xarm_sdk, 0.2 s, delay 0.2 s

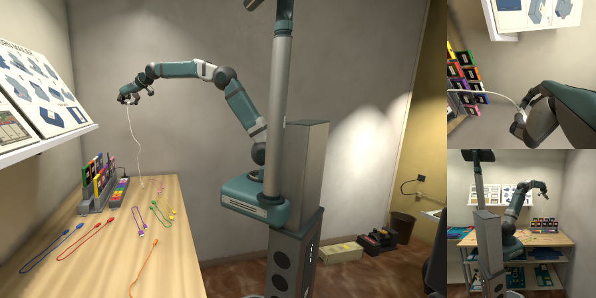R 746 193 484, 58 -32 -75, 55 83 7, 2, tips 20 35 106, 20 60 108, 6 45 63. Base. Camera -344 781 501, 61 -77 -20, -78 -62 3
arm.set_servo_cartesian([746.3, 192.7, 483.7, 174.4, 41.5, 142.8])
arm.set_gripper_position(22)
arm.move_thumb(20.3, 34.7, 105.8)
arm.move_index(20.1, 59.6, 107.6)
arm.move_middle(6.5, 44.8, 62.8)
base.move(0.0, 0.0, 0.0)

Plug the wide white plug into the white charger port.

arm.set_servo_cartesian([804.8, 109.4, 483.8, 172.4, 42.6, 134.0])
arm.set_gripper_position(0)
arm.move_thumb(21.8, 48.0, 99.5)
arm.move_index(21.3, 46.3, 99.5)
arm.move_middle(6.5, 44.8, 62.7)
